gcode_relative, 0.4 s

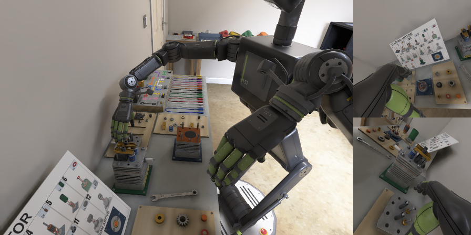R 581 -160 83, 4 9 -100, 44 89 10, 96, tips 15 -19 119, 21 113 120, 4 113 122, -12 114 117, -28 111 98. L 405 344 338, 0 0 -100, -100 0 0, 96, tips 15 12 123, 21 -106 124, 4 -106 125, -13 -107 122, -28 -104 102. Base. Camera 629 574 652, -29 -77 -56, -94 34 2

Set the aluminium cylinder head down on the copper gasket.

T1 G91 G1 X0.9 Y-0.5 Z-18.6 A0.1 B-0.1 C0.3 S96.0
T2 G91 G1 X-0.3 Y0.0 Z0.1
